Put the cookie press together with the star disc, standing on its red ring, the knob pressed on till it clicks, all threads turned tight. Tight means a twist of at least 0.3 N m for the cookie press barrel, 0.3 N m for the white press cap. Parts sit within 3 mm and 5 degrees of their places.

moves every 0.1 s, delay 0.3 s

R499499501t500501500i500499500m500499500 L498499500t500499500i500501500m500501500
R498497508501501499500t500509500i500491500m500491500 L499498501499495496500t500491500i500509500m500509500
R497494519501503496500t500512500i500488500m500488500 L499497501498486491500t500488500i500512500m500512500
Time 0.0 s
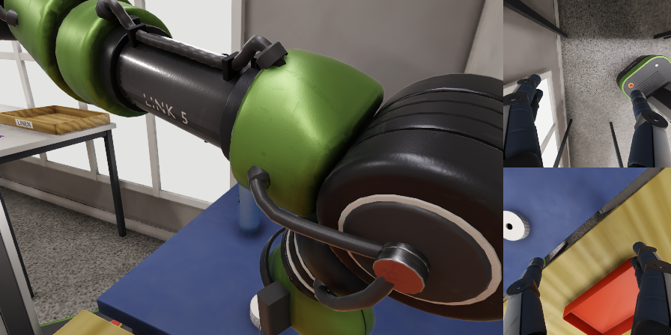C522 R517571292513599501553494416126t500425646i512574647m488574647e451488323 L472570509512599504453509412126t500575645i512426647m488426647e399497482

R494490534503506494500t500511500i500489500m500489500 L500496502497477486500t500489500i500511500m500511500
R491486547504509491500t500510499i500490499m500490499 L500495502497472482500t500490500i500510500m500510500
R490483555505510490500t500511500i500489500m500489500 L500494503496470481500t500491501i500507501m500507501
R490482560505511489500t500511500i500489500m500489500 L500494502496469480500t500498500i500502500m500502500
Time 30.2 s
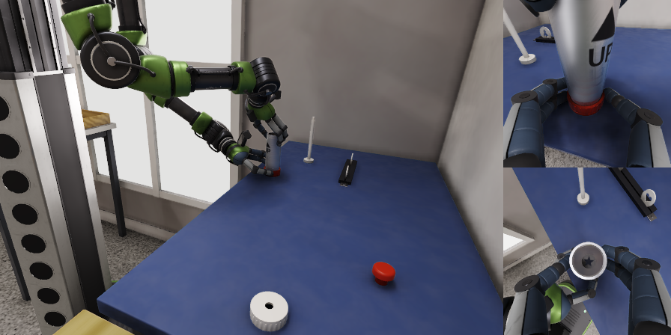C522 R520563470548584525550497414040t500472644i512528646m488530646e425508400 L519588470593534487483509402047t500532645i512468647m488466647e405511499

R500501503501549499500 L499499499500489499500
R500500503501547498500 L499499499500489499500
R501500503501543498500 L499499499500490500500
R501500503501531498500 L499499500501493500500
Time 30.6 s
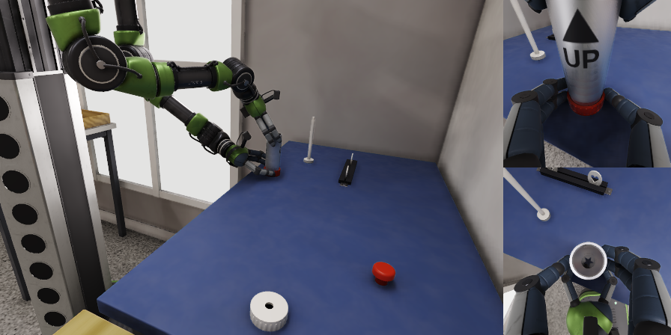C522 R520563470553584492490497401040t500472644i512528646m488530646e423508403 L519589470594534500497509400047t500532645i512469647m488467647e404511500

R501500501501518499500t500515497 L499499500501496500500
hold
R499500499
hold
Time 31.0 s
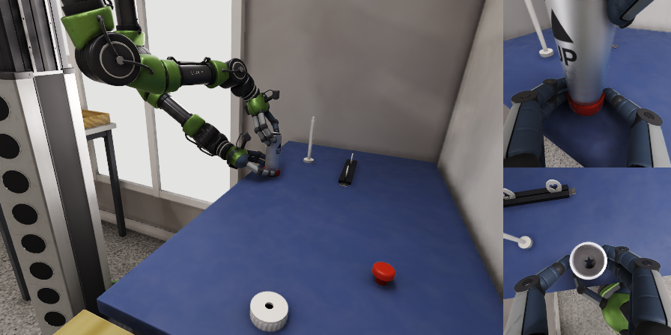C522 R520563471546584470448498415040t500472644i512528646m488530647e427506410 L519589470593534509506510401047t500532645i512469647m488466647e403511500

hold
Rt500509498i500493498m500491498
R500500499500498500500t500501500i500499500m500499500
R499500499501488502500t500499500i500501500m500501500 L499499500500504499500
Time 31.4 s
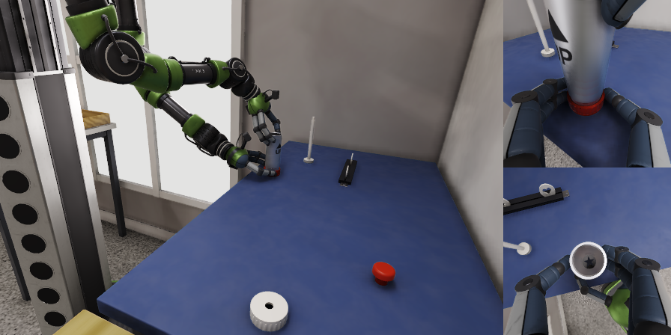C522 R520563471545584469445498416040t500472645i512528646m488530647e427506411 L519589470593534510507510401047t500532645i512469647m488466647e403511500

R499499498501475504500t500497500i500502500m500502500 L499498501500510499500
R499499497502464505500t500496500i500503500m500503500 L499498501500515499500
R500498497502458506500t500492500i500507500m500507500 L499499501500517500500
R500497497502453507500m500506500 L499499501500518500500
R500497498502447508500m500503500 L499500502500520500500
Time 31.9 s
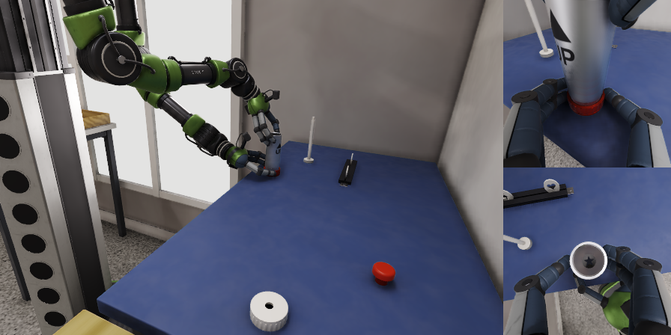C522 R520563471547585477460497408045t500470645i512531647m488532647e425508406 L519588470594534504501509400047t500532645i512469647m488466647e403511500

R500496500501442508500t500497500 L499500503501522500500
R500496501500439508500 L499500504501524500500
R500497500498438508500 L499500504501524501500
R500497499496439508500 L499500503500524501500
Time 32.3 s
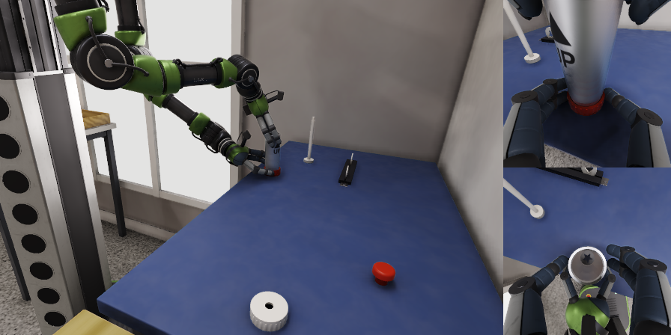C522 R520563470544590503514497401057t500463645i512537647m488538647e428508402 L519588470593533483479509403047t500532645i512469646m488467647e407511499

R500497498494442508500t500502500i500498500m500498500 L499500503500522501500
R499497498493449506500t500506500i500496500m500495500 L499499503500520500500
R499497499494459505500i500493500m500493500 L499499502500515500500
R498498499496474503500i500497500m500497500 L499499501500509500500
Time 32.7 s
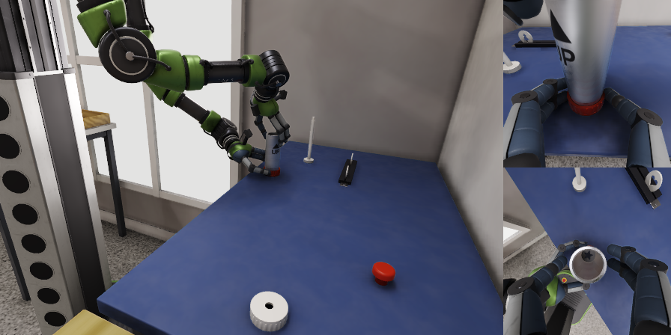C522 R520563471525593526575498434059t500461645i512537647m488538647e444501407 L519589470584534459453510412047t500532645i512469646m488467647e418510501

R498499499498486501500t500506499i500495499m500495499
R498501499499494500500t500502501i500498500m500497500
R499501499500504500500t500504501i500495500m500495500 L498499498500498500500
R499500499500519500500t500499500m500499500 L498499497500493500500
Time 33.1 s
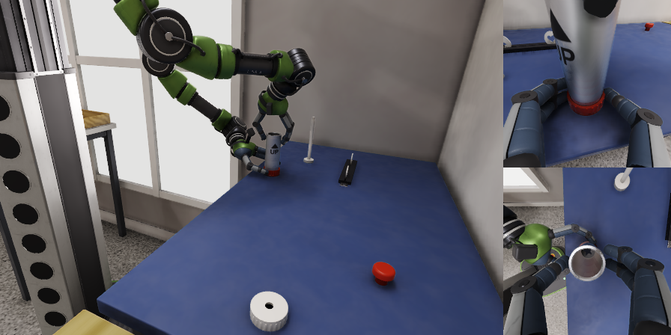C522 R520562471508595529596500473048t500467645i512532647m488533647e456494413 L519589471576534445439509421047t500532645i512469646m488467647e425509503

R498500500500536500500t500501500i500499500 L499499497500487499500
R497500500500550500500t500508498i500496499m500495499 L499499496500482499500
R497500501500559500500t500515496i500492498m500489498 L498499496500479499500
R497499502501564500500t500518495i500488497m500485497 L498499496500477500500
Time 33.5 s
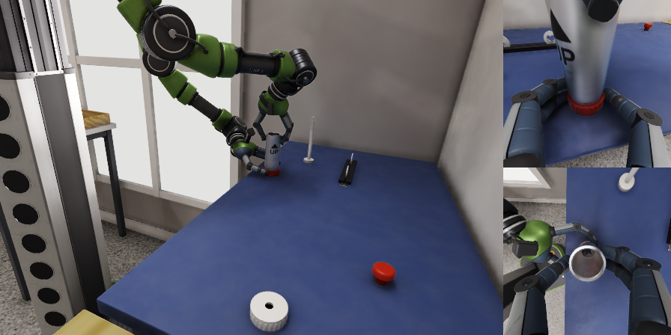C522 R520563471511596527593500465043t500469646i512528646m488530647e452496411 L519589471578534448442509419047t500532645i512469646m488466647e421509502

R498499502501566500500t500516495m500484496 L499499497500476500500
R499499502501567499500i500488497m500483496 L499499497500475500500
R500500503501566499500 L499499497500476499500
R500500503501564499500 L499499497500477499500
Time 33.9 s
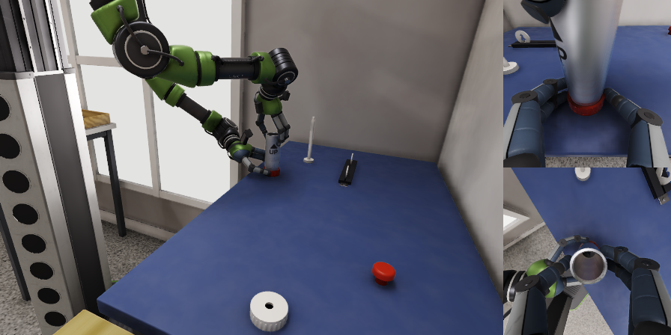C522 R520563471525596514551499414039t500472645i512527646m488531647e438504406 L519588470588534468463510408047t500532645i512469647m488466647e410511500

R500499503501560498500 L499499498500478499500
R501499503501554498500 L499500498500480500500
R501499503501544498500 L499500498500484500500
R501499502501529498500 L499500498500490500500
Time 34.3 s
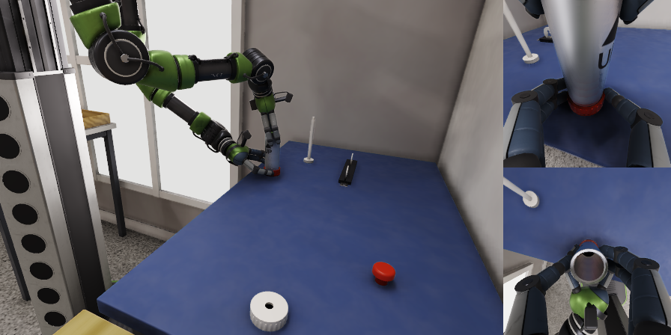C522 R520563471527596492478498402039t500473644i512526646m488531647e431506407 L519588470594534494490510401047t500532645i512469647m488466647e404511500

Lt500485497i500515496m500518496
hold
hold
hold
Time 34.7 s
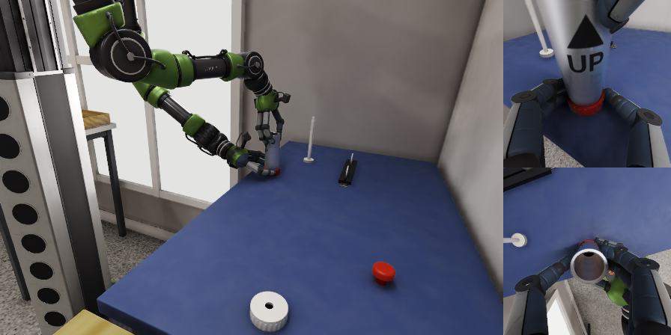C522 R520563471522596482436500423039t500473644i512527646m488531647e432505411 L519588470593534509507509401047t500531644i512468647m488465647e403511500

Rt500513497i500489498m500484496 Lt500487498i500515496m500517497
R500498500t500506499i500495499m500493499 Lt500494499i500507499m500508499
R500497500t500499500i500501500m500501500 Lt500501500i500499500m500499500
R500497500500498500500t500499500i500502500m500502500 Lt500502500i500498500m500498500
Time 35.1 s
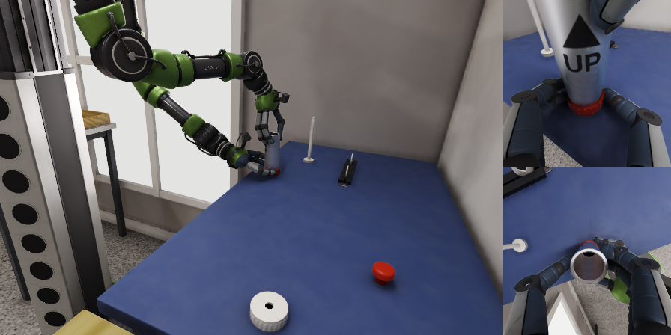C522 R520563471522596481435500424039t500473644i512527646m488531647e432505411 L519588470593534510507509401047t500531644i512467647m488465647e403511500

R499497500500486500500t500497500i500503500m500503500 L499499501501505499500t500503500i500498500m500498500
R499498499500471500500t500497500i500503500m500503500 L499498503501511499500t500504500i500497500m500497500
R497499498499456500500t500490500i500511500m500509500 L498499504500516500500t500503500
R497499498500447500500t500490501i500512500m500507500 L498499503500520500500t500503500m500499500
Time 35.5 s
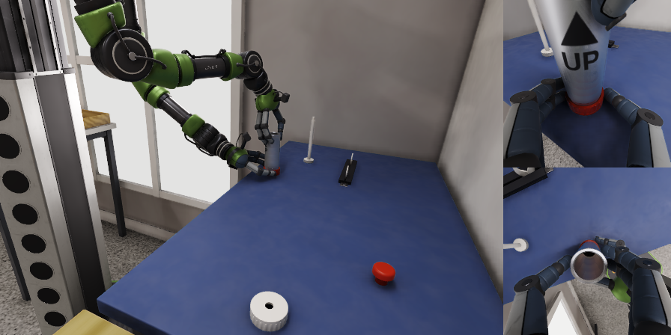C522 R521563472523596482438500422044t500470645i512529646m488533647e432505411 L519589470594534509506510401052t500533645i512465647m488463647e403511500

R498499498500440500500i500508500 L498500503500522500500t500503501m500501500
R499499498501435500500t500496500m500501500 L499500503500524500500i500499499
R500499499501432500500t500498500 L499501503500524501500i500500499
R500498499502431500500 L500501503501525501500t500501500
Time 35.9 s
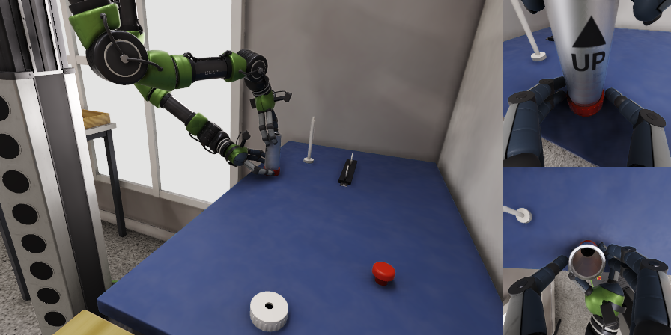C522 R520563471528596495489498401062t500461646i512540646m488540647e431506406 L519588470594533489485510402058t500537645i512463647m488461647e404511499

R500498499502431500500 L500500503501525501500
R499498498501431501500t500502500i500498500m500498500 L500500503500525500500
R499498498500436501500m500499500 L500499503500523500500
R499498497500444501500t500507499i500495500m500495499 L500499502500520500500t500498500i500502500m500502500
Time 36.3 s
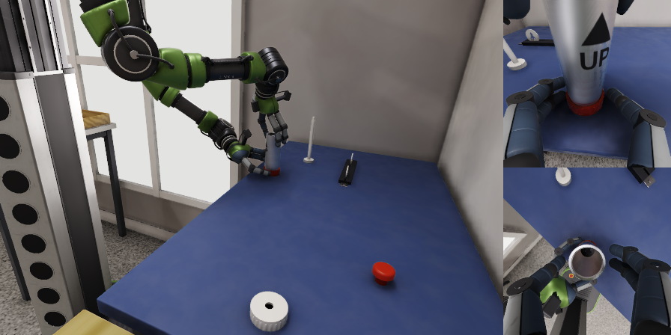C522 R520563471524596518563499422064t500459645i512540646m488540647e441503407 L519588471587534463458510410059t500538645i512463647m488462647e414510500

R499498498500460501500t500505500m500495500 L500499501500514500500t500490500i500505500m500510500
R498499498500475501500t500512500i500488500m500488500 L499499500500508500500t500495500m500506500
R498500499t500501500i500499500m500499500 Lt500495500i500505500m500505500
R498500499499496500500t500508499i500494499m500494499 Lt500501500i500505500m500500499
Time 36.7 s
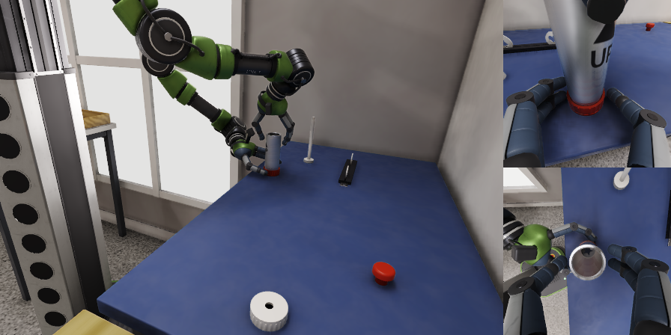C522 R520563471507595529597500478055t500464645i512536646m488537646e456493413 L519589471576534444438510422055t500536645i512464647m488464647e426508504

R498500499499509500500t500514497i500489498m500489498 L498499499500496500500i500505500
R499500500499525500500t500519495i500485497m500485497 L499499498500491500500t500495499i500503499m500504499
R498501500500543500500 L498499497500484500500t500487497i500506498m500510498
R498500501500557499500t500517495i500488498m500486497 L498499496500479500500t500481495i500511497m500515497
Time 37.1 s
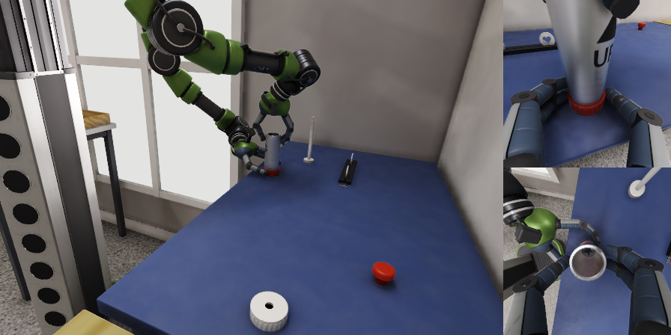C522 R520563471504596529599500486041t500471645i512529646m488530646e458491414 L519589471574534442436510424051t500535646i512468647m488465647e428508504

R497500501501565500500 L497498496500476500500t500482495i500514497m500515497
R497500501501569500500 L497498496500475500500t500483496m500516497
R498500502501571500500 L498498497500474500500
R499501502501571499500 L498498497500474499500
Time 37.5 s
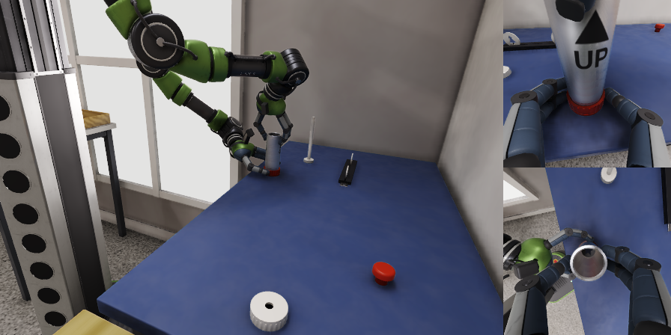C522 R520563471519596521576499435040t500472645i512528646m488530646e445500409 L519589471584534459453510412048t500532644i512468647m488466646e416510501

R499501502501569499500 L499498498500475499500
R500501502501566499500 L499498498500476499500
R500500502502561498500 L499498498499478499500
R501500503501555498500 L499498498499480499500
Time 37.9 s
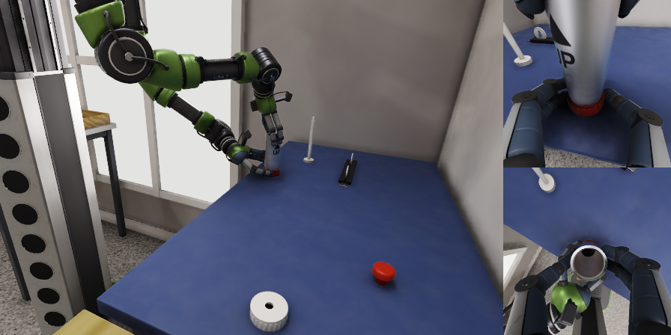C522 R520563471528596500505498400040t500472644i512528646m488530646e433506406 L519589470593534485480510403048t500532644i512469647m488466646e406511499

R501500502501543498500 L499499498500484500500
R501500502501527498500
hold
hold
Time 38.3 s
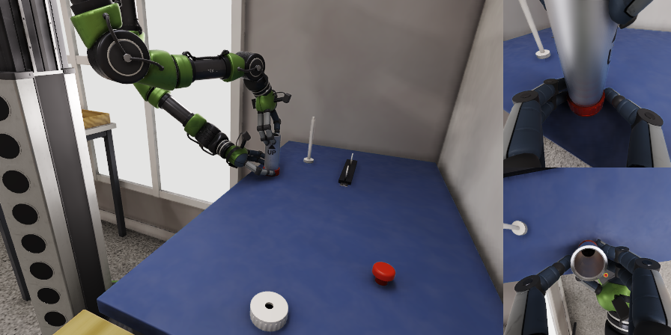C522 R520563471523596483444499417040t500473644i512528646m488530646e432505410 L519589470594534507504510401048t500532644i512469647m488466646e403511500

hold
hold
Rt500512497i500490498m500488498
R500499499500498500500t500505499i500496499m500495499
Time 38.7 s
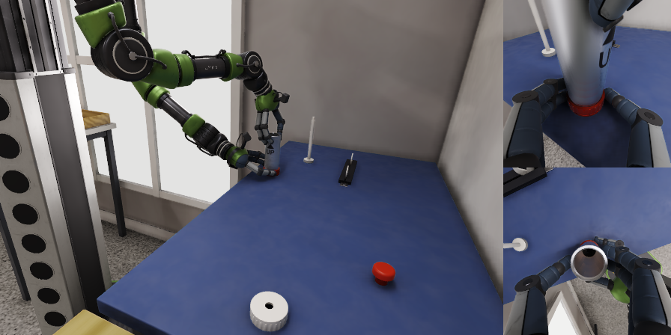C522 R520563472522596481435500424040t500473644i512528646m488530646e432505411 L519589470593535510507510401048t500532644i512469647m488466646e403511500

R499499499500486500500t500499500i500501500m500501500 L498498499500503499500t500485497
R499499499500472500500t500498500i500502500m500502500 L498498500500508499500
R498499498500458500500t500497500i500503500m500503500 L498498501500512499500
R498499498501449500500t500496500i500503500m500504500 L499498501500515500500m500514498
R498498498501442500500t500492500i500507500m500507500 L498499501500517500500
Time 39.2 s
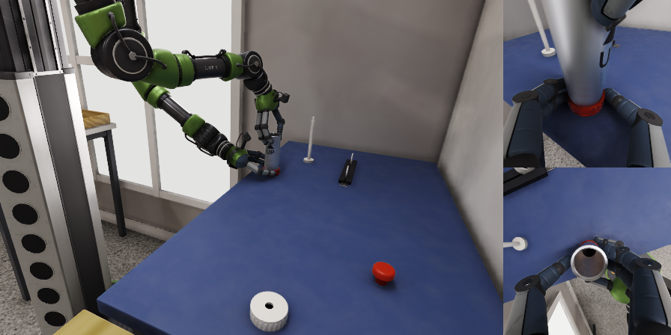C522 R520563472523596482441499419042t500471645i512530646m488532646e431505410 L519589470594534508505510401048t500532645i512469647m488466646e403511500

R499498499501438499500i500505500 L499500502500518500500
R499498499501436499500t500495501m500502500 L499500503500519500500
R499498500502435500500 L499500503500519500500i500511497
R500498499501435501500 L499500503501519500500
